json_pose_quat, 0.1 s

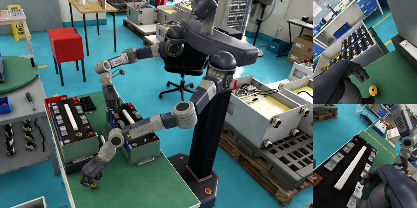R 509 -95 160, -1 0 -100, -4 100 0, 29, tips 15 24 125, 23 68 125, 6 69 125, -10 40 66, -22 39 60. L 735 247 54, 0 0 -100, -99 -12 0, 40, tips 15 -19 124, 23 -74 125, 6 -75 125, -10 -41 66, -22 -39 60. Base. Camera 869 1010 962, -41 -73 -55, -89 46 6
{"right": {"position": [0.509, -0.095, 0.160], "rotation": [0.006, 0.022, -1.000, -0.002], "gripper": 0.029, "thumb": [0.015, 0.024, 0.125], "index": [0.023, 0.068, 0.125], "middle": [0.006, 0.069, 0.125], "ring": [-0.010, 0.040, 0.066], "little": [-0.022, 0.039, 0.060]}, "left": {"position": [0.735, 0.247, 0.054], "rotation": [0.001, -0.749, 0.662, -0.001], "gripper": 0.040, "thumb": [0.015, -0.019, 0.124], "index": [0.023, -0.074, 0.125], "middle": [0.006, -0.075, 0.125], "ring": [-0.010, -0.041, 0.066], "little": [-0.022, -0.039, 0.060]}, "base": [0.000, 0.000, 0.000]}

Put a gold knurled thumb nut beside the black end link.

{"right": {"position": [0.510, -0.095, 0.160], "middle": [0.007, 0.069, 0.125], "little": [-0.021, 0.039, 0.060]}, "left": {"position": [0.736, 0.246, 0.054], "rotation": [0.000, -0.749, 0.662, 0.000], "thumb": [0.015, -0.020, 0.124], "middle": [0.006, -0.074, 0.125], "little": [-0.021, -0.039, 0.060]}}
